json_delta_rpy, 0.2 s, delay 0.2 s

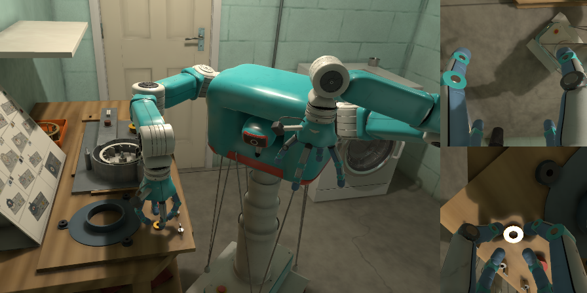R 565 -29 41, 0 0 -100, -55 -84 0, 38, tips 0 -26 124, 26 0 123, 0 26 123, -25 0 123. L 394 262 209, 0 0 -100, 0 -100 0, 126, tips 0 73 123, 73 0 123, 0 -73 123, -73 0 123. Base. Camera 1054 435 603, -75 -46 -47, -55 83 6

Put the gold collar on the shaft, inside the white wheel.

{"right": {"position": {"x": -0.1, "y": 0.0, "z": -4.2}}}
